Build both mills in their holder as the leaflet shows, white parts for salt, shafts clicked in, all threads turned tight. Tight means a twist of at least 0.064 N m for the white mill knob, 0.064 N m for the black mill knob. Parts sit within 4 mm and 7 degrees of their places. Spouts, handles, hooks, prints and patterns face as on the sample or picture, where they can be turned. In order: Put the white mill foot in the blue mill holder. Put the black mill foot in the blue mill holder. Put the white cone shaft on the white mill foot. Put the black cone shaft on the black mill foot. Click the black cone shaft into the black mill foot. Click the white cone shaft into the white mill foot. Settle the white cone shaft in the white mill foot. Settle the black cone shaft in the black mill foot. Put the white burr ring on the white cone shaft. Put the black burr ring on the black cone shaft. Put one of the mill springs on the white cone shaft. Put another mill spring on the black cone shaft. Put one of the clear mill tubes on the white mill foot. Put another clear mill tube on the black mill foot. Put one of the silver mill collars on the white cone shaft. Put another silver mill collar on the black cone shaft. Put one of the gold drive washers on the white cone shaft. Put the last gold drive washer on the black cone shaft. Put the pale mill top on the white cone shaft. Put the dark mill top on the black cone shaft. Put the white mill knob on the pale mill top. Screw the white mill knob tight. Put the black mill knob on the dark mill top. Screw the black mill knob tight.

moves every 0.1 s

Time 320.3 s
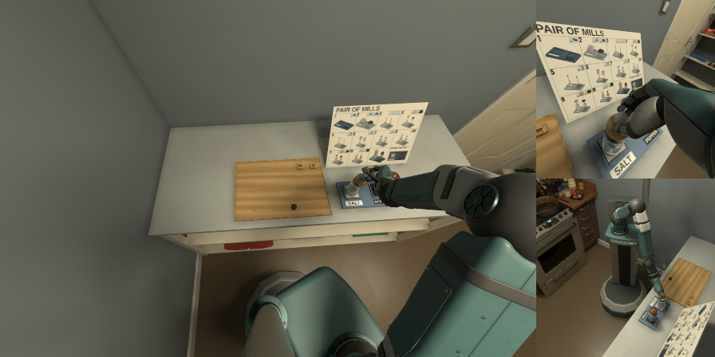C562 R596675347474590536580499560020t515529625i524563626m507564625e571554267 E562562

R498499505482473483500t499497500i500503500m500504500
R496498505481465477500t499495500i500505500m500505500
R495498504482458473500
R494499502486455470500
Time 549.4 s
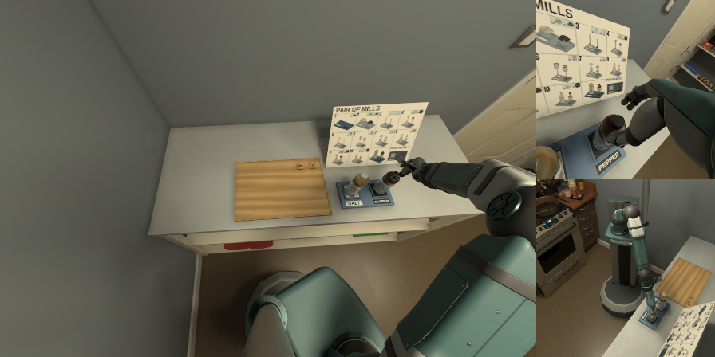C562 R628671350484597520578500563060t515509625i524584625m506584625e583559266 E562562

R497469495498497498500
R493470491496492495500
R489475486494488493500
R487480483492486492500
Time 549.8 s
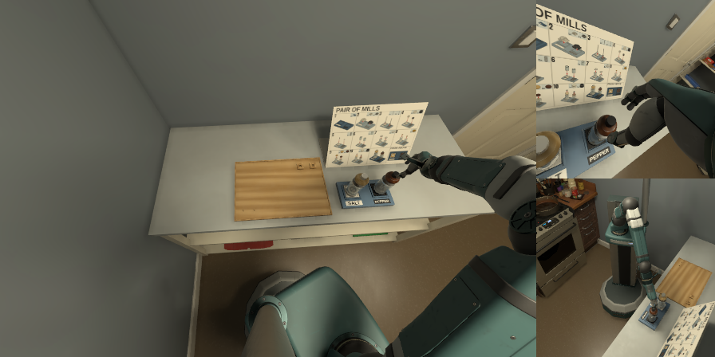C562 R625660345490599512569498572060t515509625i524584625m506584625e579551260 E562562

R488482482492485492500
R489485483492486493500
R490487486494488494500
R493491491496492496500
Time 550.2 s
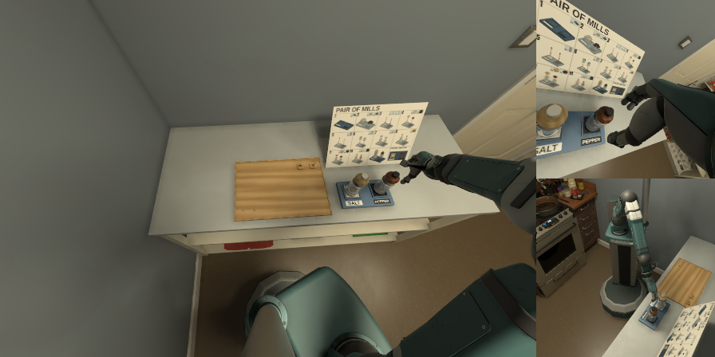C562 R621653338499600502554499584060t515509625i524584625m506584625e575545254 E562562

R496495495497496498500
hold
hold
R500500500500500500500
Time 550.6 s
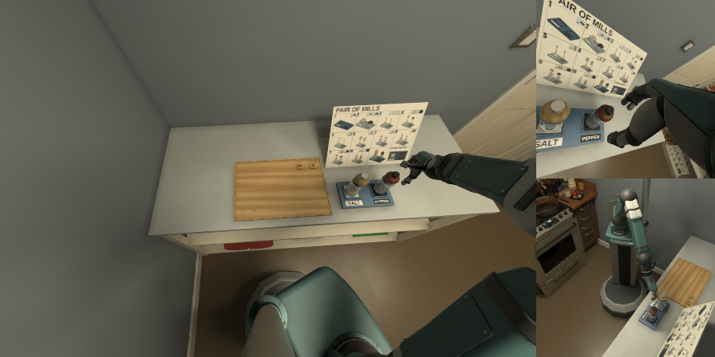C562 R620653338500600500552500585060t515509625i524584625m506584625e574543253 E562562

hold
hold
hold
hold
